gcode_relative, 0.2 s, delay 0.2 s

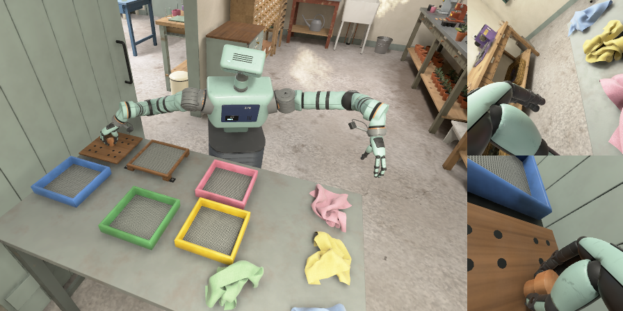R 235 -632 49, -11 -10 -99, 27 -96 7, 16, tips 12 22 104, 18 51 105, 3 51 105. L 623 437 204, 0 0 -100, -100 -9 0, 81, tips 13 10 103, 18 -89 104, 3 -90 105. Base. Camera 1339 -172 858, -77 10 -63, 9 99 4

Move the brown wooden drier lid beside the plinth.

T1 G91 G1 X0.2 Y0.3 Z-4.8 A0.0 B0.0 C0.0 S1.6
